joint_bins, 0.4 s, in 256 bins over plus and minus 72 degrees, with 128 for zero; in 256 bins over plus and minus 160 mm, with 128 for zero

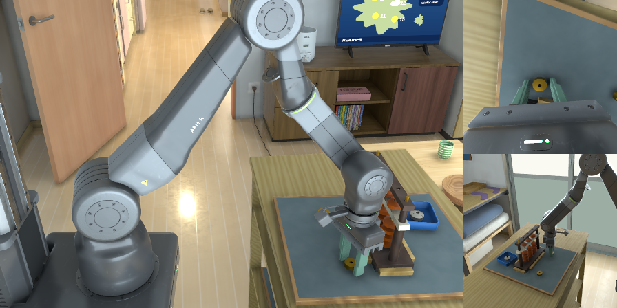R joints -14 49 90 0 41 -9, 552 53 827, 0 0 -100, -39 92 0, 41. Torso joints 458. Base. Camera 285 -685 1534, 1 86 -51, 100 -1 0

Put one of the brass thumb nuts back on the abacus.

128 128 128 128 128 128 54 128 128 128 128
